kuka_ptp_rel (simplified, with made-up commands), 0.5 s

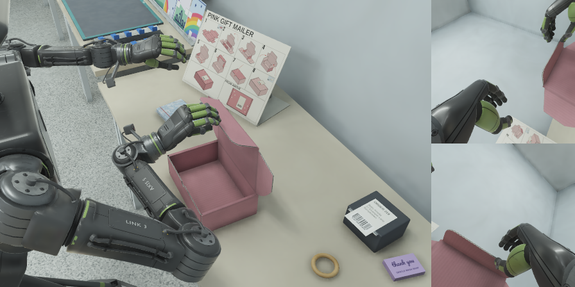R joints 58 22 -92 123 -51 -99 82, 476 -10 1097, 94 0 -34, 34 0 94, 24, tips 15 27 124, 21 66 125, 4 66 125, -13 67 121, -28 69 109. L joints -4 71 -2 127 -4 -9 53, 500 267 1112, 84 -17 -51, -36 51 -78, 30, tips 15 -24 125, 21 -69 125, 4 -70 126, -13 -70 121, -27 -72 109. Torso joints 456. Base. Camera 149 -746 1733, 32 68 -66, 90 -43 -1

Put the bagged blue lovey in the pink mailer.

R: GRIP(23.9)
L: PTP_REL {A1 -7.69, A2 1.24, A3 9.75, A4 -1.71, A5 30.07, A6 -12.62, A7 -19.71}
L: GRIP(29.8)
